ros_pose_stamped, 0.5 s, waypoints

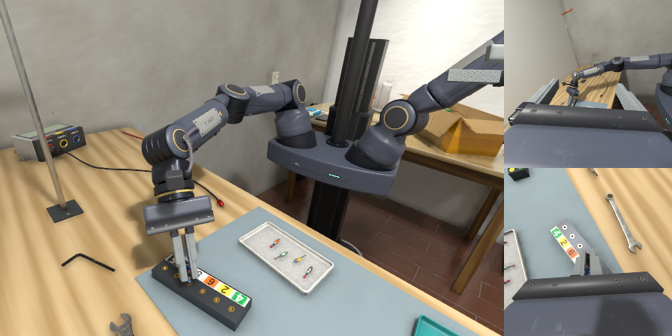R 777 -15 46, 35 54 -76, 85 -53 0, 6. L 456 279 389, 27 -96 -7, -92 -23 -32, 110. Camera 994 225 405, -77 -46 -45, -54 84 7
right_pose: {position: {x: 0.7768, y: -0.0153, z: 0.0458}, orientation: {x: -0.822, y: -0.455, z: -0.302, w: 0.164}}
right_gripper: {position: 0.0062}
left_pose: {position: {x: 0.4561, y: 0.2794, z: 0.3888}, orientation: {x: 0.503, y: -0.531, z: 0.603, w: 0.319}}
left_gripper: {position: 0.1100}

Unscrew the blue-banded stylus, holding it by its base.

right_pose: {position: {x: 0.7765, y: -0.0154, z: 0.0448}, orientation: {x: -0.823, y: -0.454, z: -0.301, w: 0.163}}
right_gripper: {position: 0.0125}
left_pose: {position: {x: 0.4564, y: 0.2798, z: 0.3887}, orientation: {x: 0.503, y: -0.531, z: 0.603, w: 0.319}}
